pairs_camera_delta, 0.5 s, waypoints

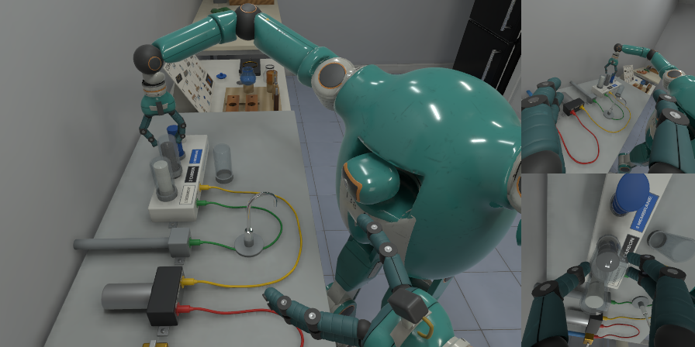R -274 -99 1033, 2 78 62, 93 -24 27, 48, tips 0 -33 145, 12 33 147, -12 33 146. L 76 105 425, -58 -44 68, 77 -57 29, 126, tips 0 75 145, 12 -74 147, -12 -74 147. Base. Camera 1554, -2 -78 -63

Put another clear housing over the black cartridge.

R: position x=+1 y=+3 z=+2 rotation rx=+0.3 ry=+36.8 rz=+29.4 grip=-15 thumb thumb_x=+0 thumb_y=+14 thumb_z=-3 index index_x=+0 index_y=-11 index_z=-2 middle middle_x=+0 middle_y=-11 middle_z=-2 | L: position x=+0 y=+0 z=+0 | base forward=+0 left=+0 turn_left=+0.0
